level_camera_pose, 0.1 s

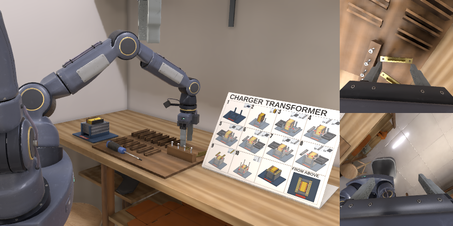R -39 12 614, 0 100 0, 20 0 -98, 110. L 80 437 1277, 0 100 0, 37 0 93, 70. Base. Camera 493, 1 25 97, 100 -3 0
R490503404500600500520500402110 L520609569500600500537500593070 B500500500

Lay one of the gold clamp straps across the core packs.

L520614569500600500537500593070
